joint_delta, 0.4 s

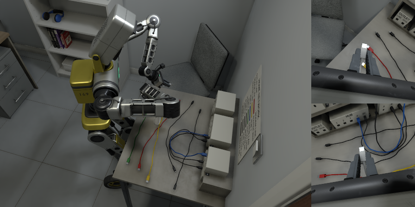R joints 96 12 -121 126 -129 101 -33, 383 -99 152, 63 -34 -70, -46 -89 1, 14. L joints 106 24 -136 136 -149 81 -45, 402 135 150, 71 8 -70, 12 -99 0, 14. Torso joints 421. Base. Camera 203 -888 1285, 7 61 -79, 99 -10 1

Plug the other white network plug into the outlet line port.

R500501499503499500501486 L500498502500503502500486 B499500505
